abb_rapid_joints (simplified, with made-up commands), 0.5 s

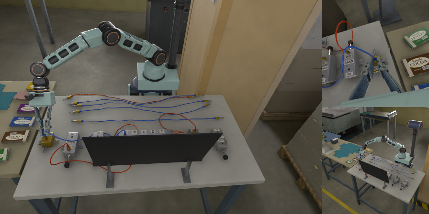R joints 57 51 -7 63 45 56 -84, 510 -547 1009, 59 1 -81, 1 -100 -1, 12. Torso joints 372. Base. Camera 1203 -153 1809, -72 14 -68, 11 99 9
MoveAbsJ [56.7,51.0,-6.7,63.2,45.4,56.0,-83.7], v10, fine, tool0;
g_MoveTo 12.2;
Set_torso [371.9];
Set_base [0.0,0.0,0.0];

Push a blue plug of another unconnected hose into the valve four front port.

MoveAbsJ [57.2,49.5,-6.7,64.3,45.2,56.7,-83.9], v30, fine, tool0;
g_MoveTo 24.0;
Set_base [0.0,0.1,0.0];
